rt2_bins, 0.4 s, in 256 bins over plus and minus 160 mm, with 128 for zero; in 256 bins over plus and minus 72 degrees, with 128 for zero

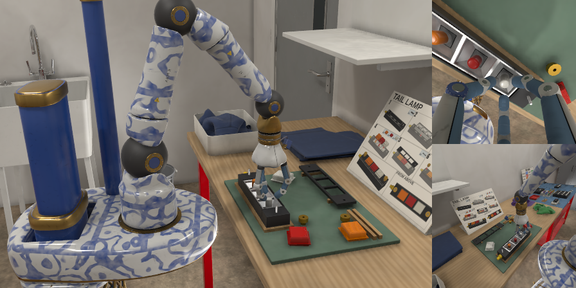R 372 99 80, 0 -1 -100, 35 -94 1, 30, tips 0 -23 147, 20 11 147, -20 11 146. Base. Camera 243 -1056 676, -1 93 -36, 100 0 -3

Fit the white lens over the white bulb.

0 133 142 142 128 128 131 152 128 116 128 138 135 128 118 134 128 128 128 128
